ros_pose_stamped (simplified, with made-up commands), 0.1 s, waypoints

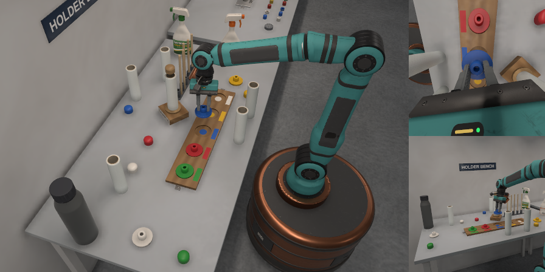R 559 43 150, -4 21 -98, 99 17 0, 29. Base. Camera 304 1065 1145, 16 -65 -74, -97 -25 1
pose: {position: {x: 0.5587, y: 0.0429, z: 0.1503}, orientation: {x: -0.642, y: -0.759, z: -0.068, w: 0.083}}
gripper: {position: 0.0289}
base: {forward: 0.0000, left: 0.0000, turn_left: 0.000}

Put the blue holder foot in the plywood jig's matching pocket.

pose: {position: {x: 0.5572, y: 0.0404, z: 0.0900}, orientation: {x: -0.651, y: -0.752, z: -0.066, w: 0.079}}
gripper: {position: 0.0191}
base: {forward: -0.0003, left: 0.0004, turn_left: 0.000}
